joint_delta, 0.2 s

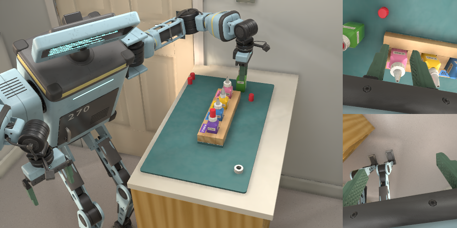R joints 8 126 25 128 117 -70 48, 385 -314 195, 0 0 -100, 0 -100 0, 110. L joints 110 96 -71 100 93 -99 29, 365 596 165, 0 0 -100, 43 -90 0, 35. Torso joints 381. Base. Camera 1263 -571 1074, -61 51 -60, 68 73 -6

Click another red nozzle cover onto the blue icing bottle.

L466495474432484559435500
